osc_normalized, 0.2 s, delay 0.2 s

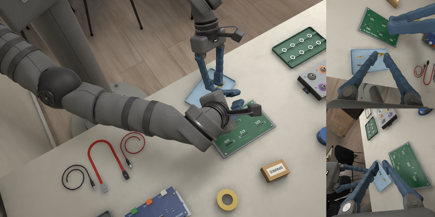R 695 83 124, -1 76 -64, 76 -41 -50, 12. L 610 110 87, 42 -31 -85, -18 -95 26, 19. Camera 811 -296 811, -34 31 -89, 78 61 -9

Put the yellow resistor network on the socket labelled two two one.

[-0.054, 0.040, -0.018, 0.004, 0.109, -0.005, 0.81, 0.017, 0.016, 0.012, -0.025, -0.125, -0.054, 0.85]
